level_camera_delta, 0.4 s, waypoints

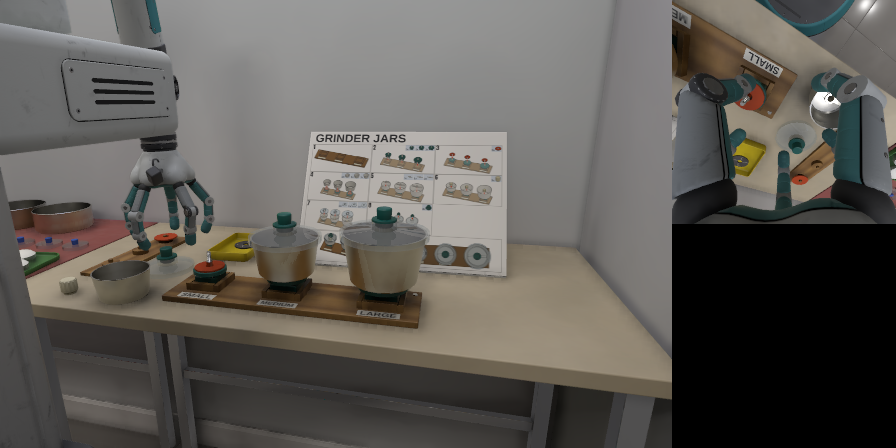R -306 225 756, 1 100 0, -77 1 63, 108, tips 0 -62 147, 59 -19 147, 37 50 147, -37 50 147, -59 -19 147. Base. Camera 346, 0 27 96, 100 1 0

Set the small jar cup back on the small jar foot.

R405518488500500501502t500499500i501499500m501501500r499501500l499499500 B500500500
